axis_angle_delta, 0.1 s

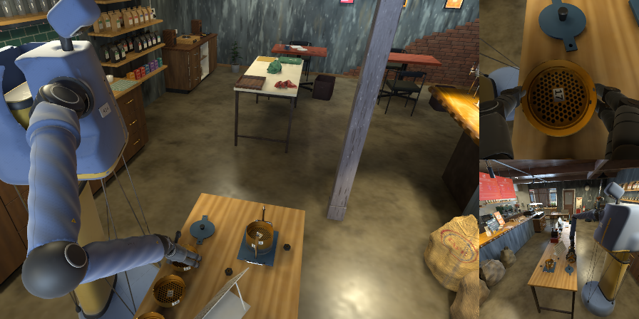R 432 -268 31, 20 49 -85, 92 -39 -1, 123, tips 0 -74 178, 15 72 179, -15 71 179. Base. Camera 585 -1206 1146, 8 84 -53, 100 -8 3

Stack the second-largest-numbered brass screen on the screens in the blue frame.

position: 0.0 0.1 0.5; rotation: -0.32 -0.95 0.03 0.1; gripper: 10.8; thumb: 0.0 2.4 0.1; index: 0.0 -2.0 0.1; middle: 0.0 -1.9 0.1
base: 0.0 0.0 0.0
